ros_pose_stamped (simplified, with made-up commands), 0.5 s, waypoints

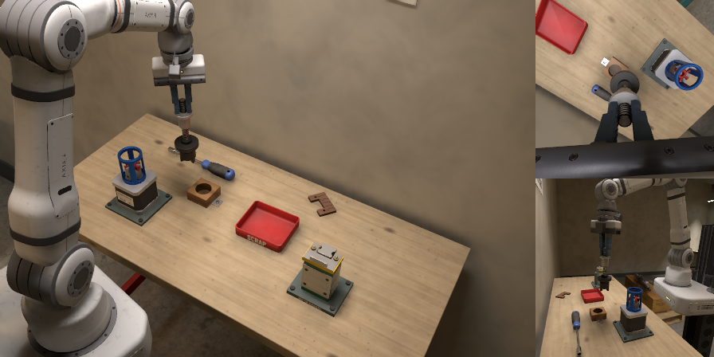R 506 168 293, 0 -1 -100, -78 62 0, 16. Base. Camera -126 -651 1012, 55 48 -68, 67 -74 2
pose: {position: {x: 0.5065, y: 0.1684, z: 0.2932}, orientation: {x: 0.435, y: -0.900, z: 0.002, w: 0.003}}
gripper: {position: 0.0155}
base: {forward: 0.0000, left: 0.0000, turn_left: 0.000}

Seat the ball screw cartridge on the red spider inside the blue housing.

pose: {position: {x: 0.4045, y: 0.2504, z: 0.3487}, orientation: {x: 0.282, y: -0.959, z: -0.001, w: -0.002}}
gripper: {position: 0.0000}
